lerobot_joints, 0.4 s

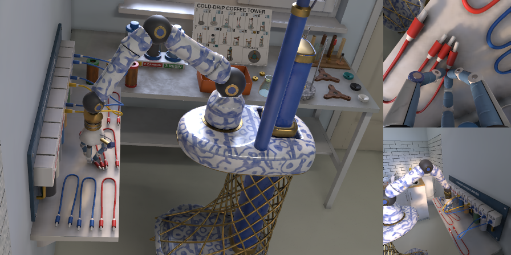R joints 4 52 20 97 -27 37 14, 542 90 13, 0 0 -100, 95 31 0, 2, tips 0 -12 145, 7 5 143, -4 6 142. Torso joints 563. Base. Camera 508 1518 1253, -17 -79 -59, -98 11 14
{"j1.pos": 4.2, "j2.pos": 51.8, "j3.pos": 20.4, "j4.pos": 96.5, "j5.pos": -27.5, "j6.pos": 36.8, "j7.pos": 13.5, "grip.pos": 1, "thumb_x.pos": 0.0, "thumb_y.pos": -11.8, "thumb_z.pos": 144.9, "index_x.pos": 7.0, "index_y.pos": 4.8, "index_z.pos": 143.1, "middle_x.pos": -3.9, "middle_y.pos": 5.7, "middle_z.pos": 141.6, "t1.pos": 563.1, "forward.pos": 0.0, "left.pos": 0.0, "turn_left.pos": 0.0}

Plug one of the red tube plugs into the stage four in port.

{"j1.pos": 3.7, "j2.pos": 48.6, "j3.pos": 20.6, "j4.pos": 97.3, "j5.pos": -26.3, "j6.pos": 38.8, "j7.pos": 14.9, "grip.pos": 0, "thumb_x.pos": 0.0, "thumb_y.pos": 4.2, "thumb_z.pos": 135.9, "index_x.pos": -9.0, "index_y.pos": -4.9, "index_z.pos": 131.8, "middle_x.pos": 8.6, "middle_y.pos": -4.9, "middle_z.pos": 131.9, "t1.pos": 563.2, "forward.pos": 0.0, "left.pos": 0.0, "turn_left.pos": 0.0}
